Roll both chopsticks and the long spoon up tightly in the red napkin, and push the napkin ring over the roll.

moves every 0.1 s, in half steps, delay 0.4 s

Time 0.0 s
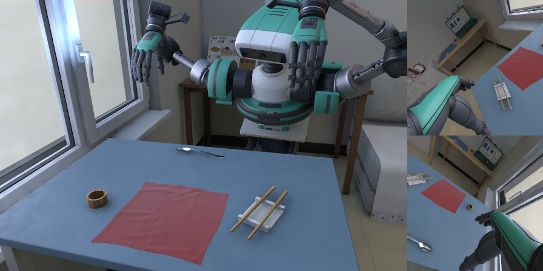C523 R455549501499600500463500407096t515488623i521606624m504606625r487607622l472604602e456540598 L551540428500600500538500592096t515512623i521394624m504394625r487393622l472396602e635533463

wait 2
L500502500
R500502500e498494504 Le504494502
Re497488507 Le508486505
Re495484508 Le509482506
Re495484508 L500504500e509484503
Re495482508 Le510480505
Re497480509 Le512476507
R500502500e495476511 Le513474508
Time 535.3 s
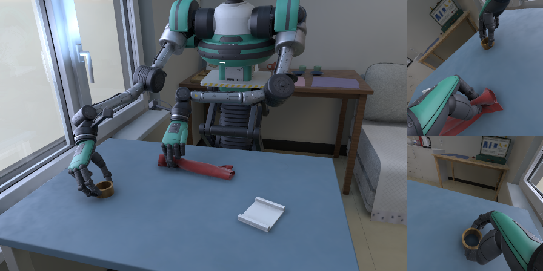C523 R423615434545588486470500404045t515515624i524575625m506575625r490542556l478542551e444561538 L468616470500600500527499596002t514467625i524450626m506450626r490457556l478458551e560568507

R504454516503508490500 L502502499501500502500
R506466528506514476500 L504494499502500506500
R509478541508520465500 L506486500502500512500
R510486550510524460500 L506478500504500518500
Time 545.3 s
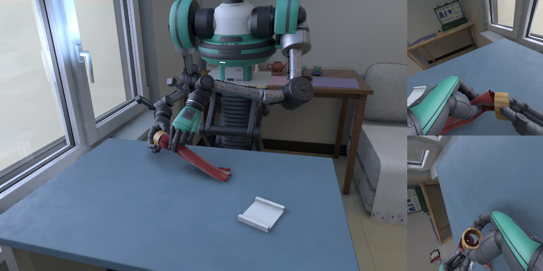C523 R459600482536487408455584471045t516515624i524575625m506575625r490543556l478542551e480582614 L470600470467594510527499596001t514467626i524451625m507450627r490457556l478458551e576571506

hold
hold
hold
R498500494498488494500e432496502
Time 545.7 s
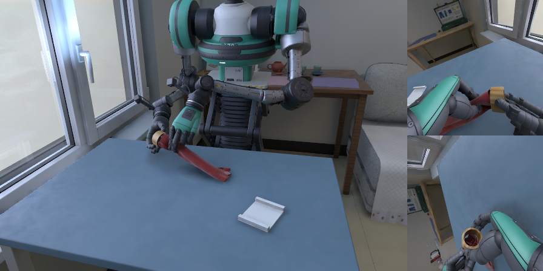C523 R459599479536487408455584471045t516515624i524575626m506575625r490543556l478542551e478583612 L470600469467594510527499596001t514467626i524451625m507450627r490457556l478458551e576571506

R493500488496476489500
R489498489496478489500
R493494494497486493500
R501490497499490498500
R503488497500490500500
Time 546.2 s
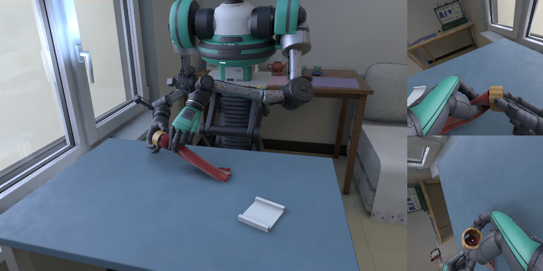C523 R459599478541485410459585467045t516515624i524575626m506575625r490543556l478542551e465582612 L471600469467594510527499596001t514467626i524451625m507450627r490457556l478458551e576571506

hold
R500498500
hold
hold
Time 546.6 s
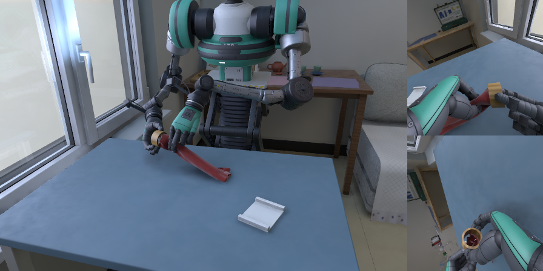C523 R458597477550482415467586462045t516515624i524575626m506575625r490543556l478542551e455580611 L470600469467594510527499596001t514467626i524451625m507450627r490457556l478458551e576571506

hold
hold
hold
R504496500504504511500m499491499
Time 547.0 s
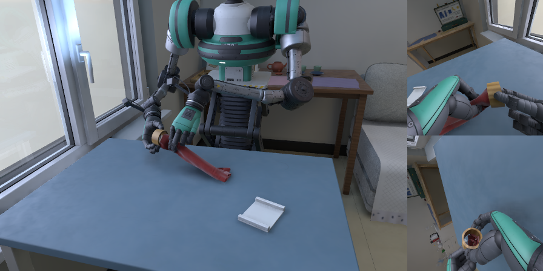C523 R458597477551482416467586461045t516515624i524575626m506575625r490543556l478542551e454580611 L470600469467594510527499596001t514467626i524451625m507450627r490457556l478458551e576571506

R507492502510510522500
R505492502511514524500
R502496499510512520500
R499500498506506511500
R497504497
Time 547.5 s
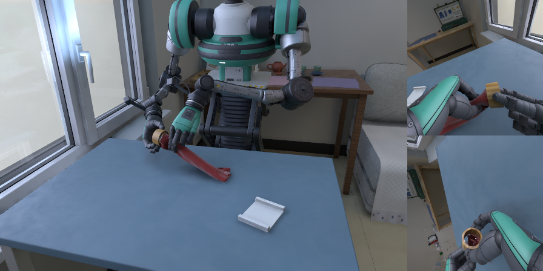C523 R459597477550489414459585466045t516515624i524576626m506575626r490543556l478542551e460581611 L470600469467594510527499596001t514467626i524451625m507450627r490457556l478458551e576571506

hold
hold
hold
hold
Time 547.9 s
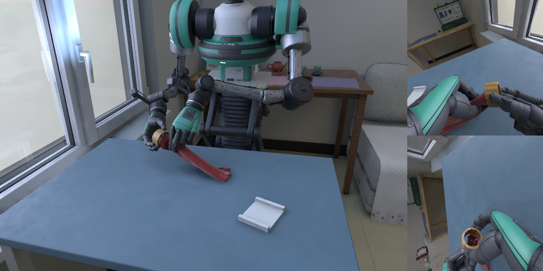C523 R459597477546498411450582472045t516515624i524576626m506575626r490543556l478542551e467583610 L470600469467594510527499596001t514467626i524451625m507450627r490457556l478458551e576571506

hold
R501500502498512501500e525500503
R503502503498522501500e546502504
R504502500497516499500
R499502498e502500499
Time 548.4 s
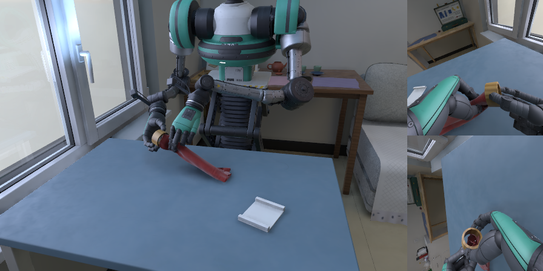C523 R458597477546497411450582472045t516515624i524576626m506575626r490543556l478542551e467583610 L470600469467594510527499596001t514467626i524451625m507450627r490457556l478458551e576571506

R497502497500502500500e489498500
Re494500500
hold
hold
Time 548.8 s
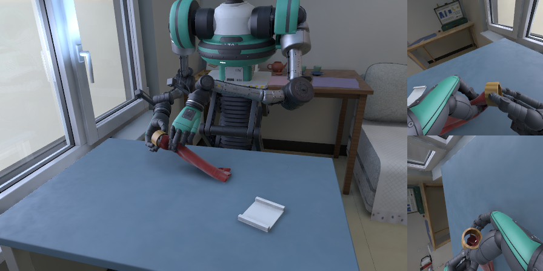C523 R459597477536496407448582476045t516515624i524576626m506575626r490543556l478542551e472583610 L471600470467594510527499596001t514467626i524451625m507450627r490457556l478458551e576571506

hold
hold
Rt500519497m500490497
hold
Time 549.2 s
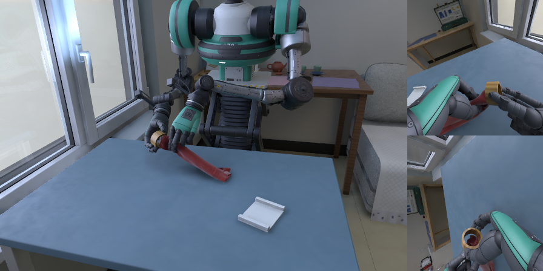C523 R458598477536496407447582477045t516515624i524576626m506575626r490543556l478542551e472583610 L470600469467594510527499596001t514467626i524451625m507450627r490457556l478458551e576571506

hold
hold
hold
hold
hold
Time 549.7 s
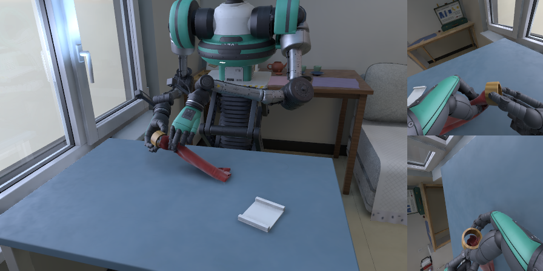C523 R458598477536496407447582477045t515515624i524575626m506575626r490543556l478542551e472583610 L470600469467594510527499596001t514467626i524451625m507450627r490457556l478458551e576571506

hold
hold
hold
hold
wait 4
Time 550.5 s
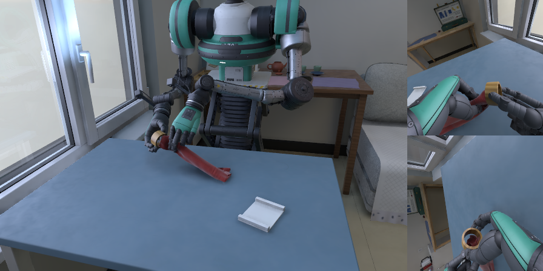C523 R458598477536496407447582477045t515515624i524575626m506575626r490543556l478542551e472583610 L470600469467594510527499596001t514467626i524451625m507450627r490457556l478458551e576571506

hold
hold
hold
hold
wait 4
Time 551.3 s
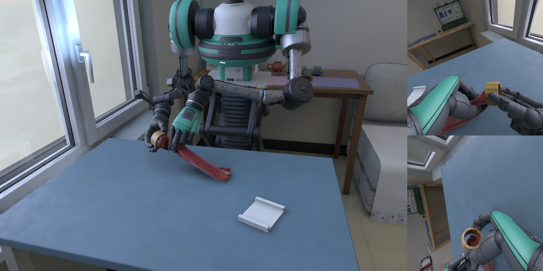C523 R458598477536496407447582477045t515515624i524575626m506575626r490543556l478542551e472583610 L470600469467594510527499596001t514467626i524451625m507450627r490457556l478458551e576571506

hold
hold
hold
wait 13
Ri498492499m500490497
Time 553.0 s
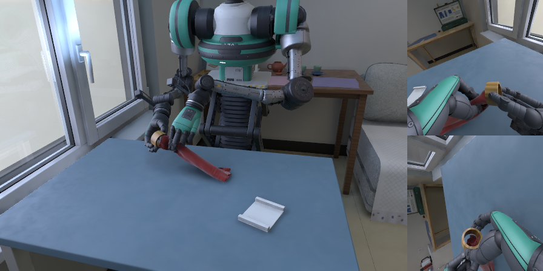C523 R458598477536496407447582477045t515515624i524575626m506575626r490543556l478542551e472583610 L470600469467594510527499596001t514466626i524451625m507450627r490457556l478458551e576571506

hold
hold
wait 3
R499498498503486501500
R499496496506472504500
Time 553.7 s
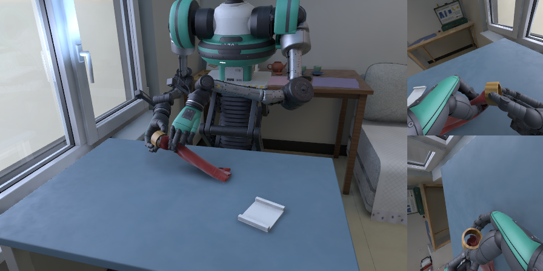C523 R458598477536496407447582477045t515515624i523576626m506574626r490543556l478542551e472583610 L470600469467594510527499596001t514466626i524451625m507450627r490457556l478458551e576571506

R496496495507468506500
R495498493506468504500
R497496493508466505500
R498496494508466505500
R498496494508468505500
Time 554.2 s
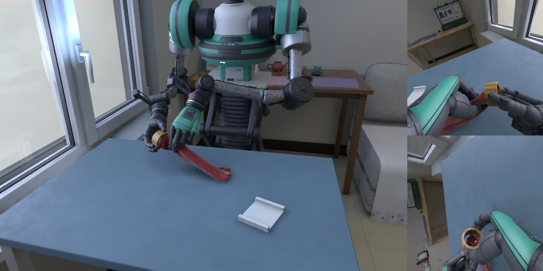C523 R459597476547499412449581472045t515515624i523576626m506574626r490543556l478542551e456581609 L470600470467594510527499596001t514466626i524451625m507450627r490457556l478458551e576571506

R498498494507470506500
R499498496504482505500
hold
hold
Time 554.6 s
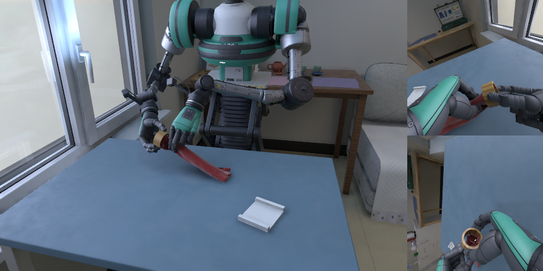C523 R459597475567506426454582465045t515515624i523576626m506574626r490543556l478542551e437574604 L470600469467594510527499596001t514466626i524451625m507450627r490457556l478458551e576571506

hold
hold
hold
hold
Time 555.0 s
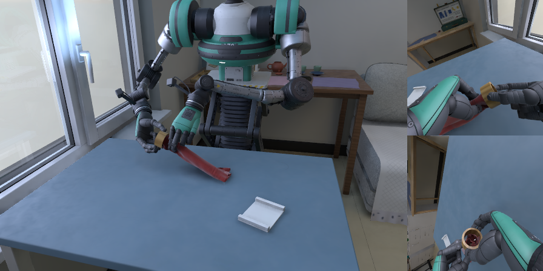C523 R459597475575509434456581462045t515515624i523576626m506574626r490543556l478542551e432571602 L470600469467594510527499596001t514466626i524451625m507450627r490457556l478458551e576571506

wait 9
R502502499500498500500 L500502500
R504508499 L500506500
R506510498 L500510500
R506510500502498499500 L501510502
R506508500 L501508502
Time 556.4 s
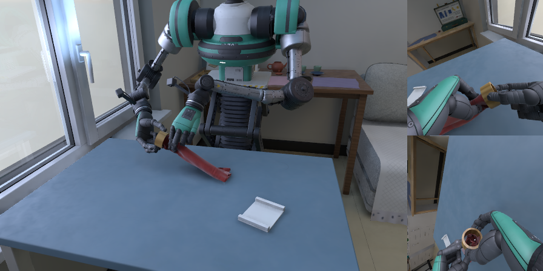C523 R459597475575509434456581462045t515515624i523576626m506574626r490543556l478542551e432571601 L470600469467594510527499596001t514467626i524451625m507450627r490457556l478458551e576571506

R506508498t499519497m500490496 L502508499
R506510498500498500500 L501508497
R506510498 L500508500
R506508498 L500508500
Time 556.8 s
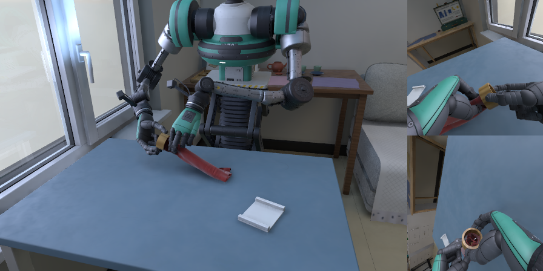C523 R460599475576510435457582462045t515515624i523576626m506574626r490543556l478542551e433572601 L470602470467594510527499596001t514467626i524451625m507450627r490457556l478458551e576571507

R506510498 L500508500
R504510500500498500500 L500508500
R504508500 L500508500
R504504499t502519497m500489497
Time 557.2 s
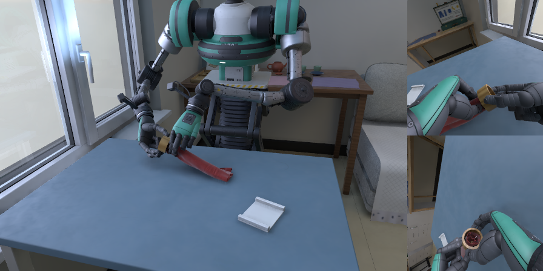C523 R461601474576510436457582461045t514515624i523575626m506575625r490543556l478542551e434573600 L470604470467594510527499596001t514466626i524451625m507450627r490457556l478458551e576572507

hold
hold
Lt502485496i499504498m499507496
Lt502487497i499502499m499506497
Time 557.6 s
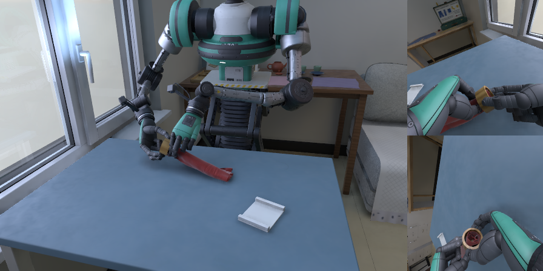C523 R462604474577510437458582461045t513515624i523575626m506575625r490543556l478542551e434573599 L470606469467594510527499596001t514466626i524451625m507450627r490457556l478458551e576572508

Lt501496498i501493501m500496499r500501502l500501501
Lt501513500i503478503m500477501r500502506l501501503
Lt501525499i502467501m500464500r500502508l501503506
Lt501527499i501468499m499471499l501502507
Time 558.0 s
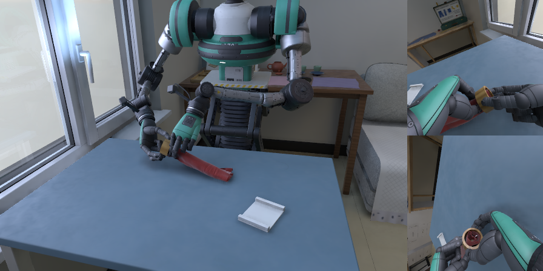C523 R462604474577510437458582461045t514515624i523575626m506575625r490543556l478542551e434573599 L470606469467594510527499596001t514467626i524451625m507450627r490457556l478458551e576572508

Lt501517499i499475495m499482498r500500504
Li498488497
Lt500502500i499497499r500500502l500500501
Rt503519497
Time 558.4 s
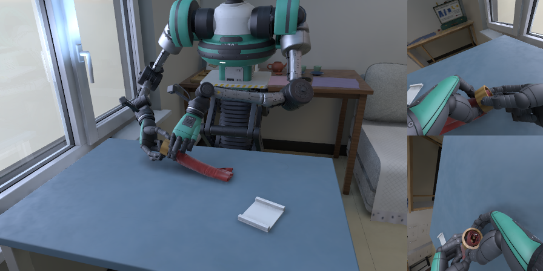C523 R462604474577510437458582461045t514515624i523575626m506575625r490543556l478542551e434573599 L470606469467594510527499596041t515482626i526428629m507424627r490460562l479461555e576572508

hold
L503500501
L515500501
L529500498
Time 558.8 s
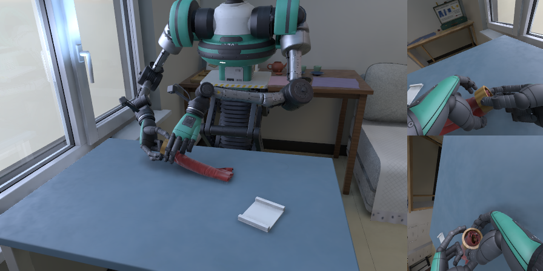C523 R462604474577510437458582461045t514515624i523576626m506575625r490543556l478542551e434573599 L470606469467594510527499596065t515493625i524412625m506413626r490460566l479461559e576572508

L535500496499502498500
L533504496499502496500e528496496
Rt500519496 L528510496497500493500e521494494
L526512495496500491500
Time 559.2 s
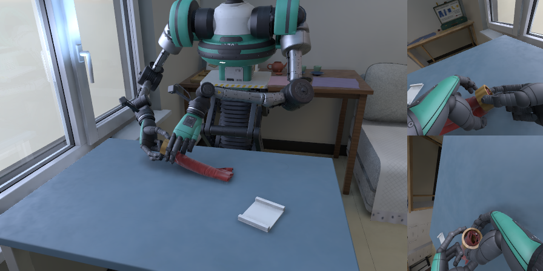C523 R462604474577510437458582461045t516515625i523576626m506574625r490543556l478542551e434573599 L472606469467594510527499596065t515493625i524413625m506413626r490460566l478461559e579573508

L525514493498500488500
L523514493498500488500
L515508494
hold
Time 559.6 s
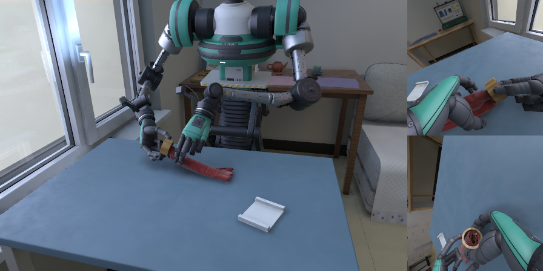C523 R462604474577510437458582461045t516515624i523576626m506575625r490543556l478542551e434573599 L479608468471595508528500596065t515493625i524413625m506413626r490460566l478461559e584572507

hold
hold
L500506500
L499512498
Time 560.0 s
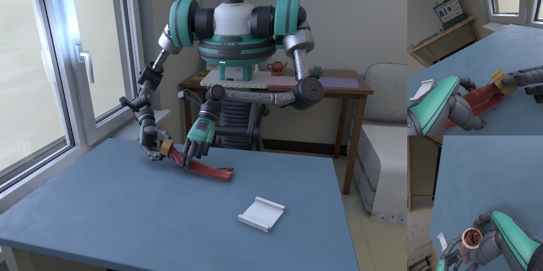C523 R462604474577510437458582461045t515515624i523576626m506575625r490543556l478542551e434573599 L484610467477597507528500596065t515493625i524413625m506413626r490460566l478461559e585571507

L499514498
L499512498
hold
hold
hold
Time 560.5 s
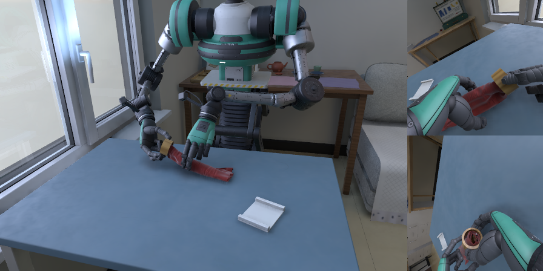C523 R462604474577510437458582461045t515515624i523576626m506575625r490543556l478542551e434573599 L483612467477597507528500596065t515493625i524413625m506413626r490460566l478461559e585572507

Lt500495500i500506501m500505500
hold
Li500506500m500505500
Lt500496500i500504500m500505500
Lt500496500i500505500m500505500
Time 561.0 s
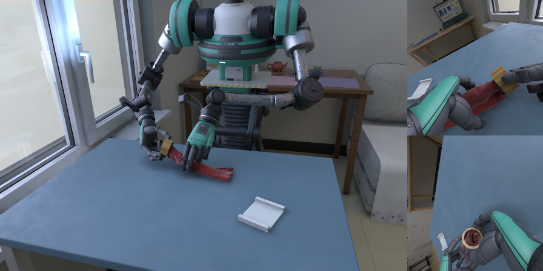C523 R462604474577510437458582461045t515515624i523576626m506575625r490543556l478542551e434573599 L483613467477597507528500596065t515493625i524413625m506413626r490460566l478461559e585572507

Rt499519497m500490497 Li500505500m500505500
Lt500496500i500506500m500506500
Lt500496500i500506500m500506500
Lt500496500i500506500m500506500
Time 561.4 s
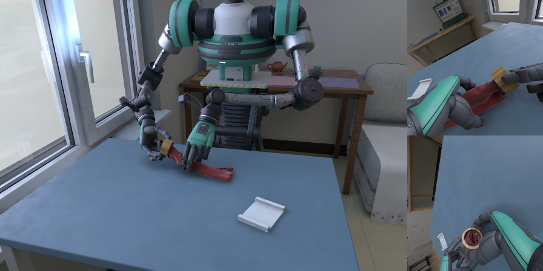C523 R462604474577510437458582461045t515515624i523576626m506575625r490543556l478542551e434573599 L483613467477597507528500596052t515488625i524421626m506420626r490460566l478461559e585572507

Lt500495500i500506500m500506500
Lt500495500i500506500m500506500
Rt502519497 Lt500495500i500506500m500506500
Lt500495500i500506500m500506500
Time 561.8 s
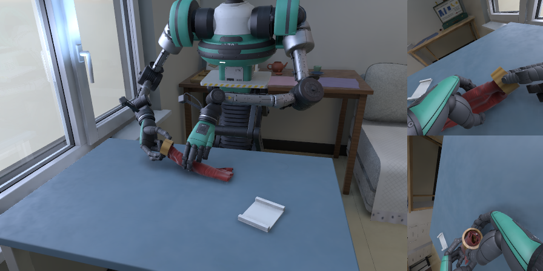C523 R462604474577510437458582461045t514515624i523575626m506575625r490543556l478542551e434573599 L483613467477597507528500596041t515483625i524428626m506427626r490460566l478461559e585572507

Lt500495500i500506500m500506500
Lt500494500i500507500m500506500
Lt500494500i500507500m500506500
Lt500494500i500507500m500506500
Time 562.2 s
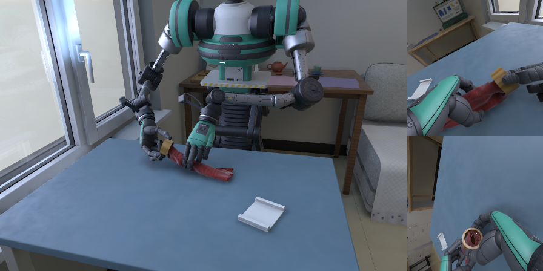C523 R462604474577510437458582461045t514515624i523575626m506575625r490543556l478542551e434573599 L483613466477597507528500596028t515478625i524435626m506434626r490460566l478461559e585572507

Lt500494499i500507499m500506499
Lt500494499i499507499m500506499
Lt500495500i499507499m500506500
Lm500505500
